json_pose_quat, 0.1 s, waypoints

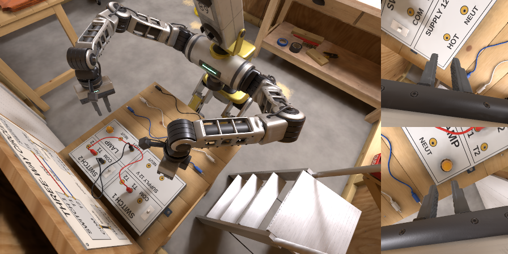R 540 -156 139, 13 11 -98, 96 -25 10, 24. L 538 182 139, 18 -8 -98, -93 -34 -15, 24. Base. Camera 650 340 737, -40 -31 -86, -66 75 4
{"right": {"position": [0.540, -0.156, 0.139], "rotation": [0.005, -0.787, -0.611, -0.088], "gripper": 0.024}, "left": {"position": [0.538, 0.182, 0.139], "rotation": [0.020, -0.814, 0.573, -0.099], "gripper": 0.024}, "base": [0.000, 0.000, 0.000]}

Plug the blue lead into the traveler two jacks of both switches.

{"right": {"position": [0.502, -0.162, 0.139], "rotation": [-0.078, -0.763, -0.641, 0.027]}, "left": {"position": [0.503, 0.196, 0.139], "rotation": [0.095, -0.776, 0.623, 0.017]}, "base": [0.000, 0.000, -0.001]}
